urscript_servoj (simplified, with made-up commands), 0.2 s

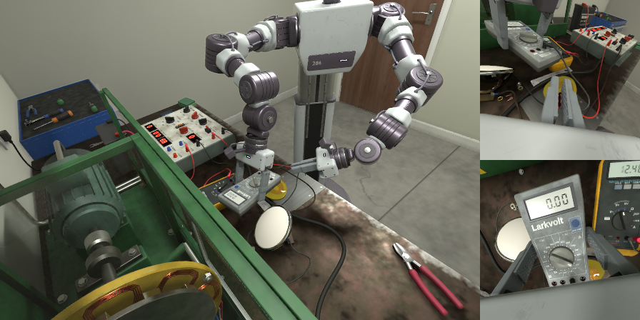R joints 98 37 -107 76 -73 -11 -6, 651 -345 116, 30 -20 -93, -71 -70 -7, 87. L joints 70 3 -84 53 -34 37 -137, 568 -212 115, -14 -93 -33, -98 17 -6, 8. Torso joints 803. Camera 1199 -296 676, -78 -9 -62, -3 99 -11
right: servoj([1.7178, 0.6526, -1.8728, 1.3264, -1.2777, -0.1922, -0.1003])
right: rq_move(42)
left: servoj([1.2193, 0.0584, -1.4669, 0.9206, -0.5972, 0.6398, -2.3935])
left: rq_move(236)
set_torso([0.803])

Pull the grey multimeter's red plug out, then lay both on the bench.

right: servoj([1.6915, 0.5606, -1.9123, 1.0398, -1.3072, -0.1229, -0.1530])
right: rq_move(65)
left: servoj([1.1843, -0.0192, -1.5143, 0.7683, -0.5661, 0.6582, -2.3856])
left: rq_move(255)
